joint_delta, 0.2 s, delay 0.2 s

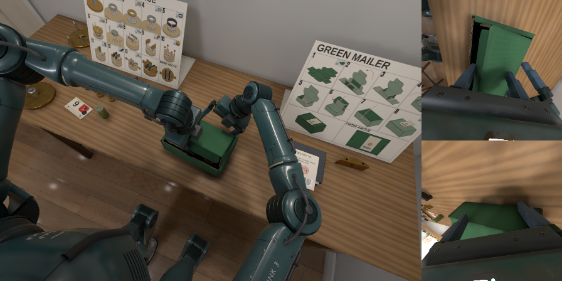R joints 82 15 -80 56 107 -85 36, 554 -24 53, -20 44 -87, 0 -89 -45, 110. L joints 115 16 -110 100 -81 72 -10, 455 15 109, 21 0 -98, 98 -2 21, 67. Torso joints 293. Base. Camera 235 -149 648, 39 17 -90, 46 -89 3

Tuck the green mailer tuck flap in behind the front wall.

R510491503472501487491500 L483503503506526506495509 B500500500
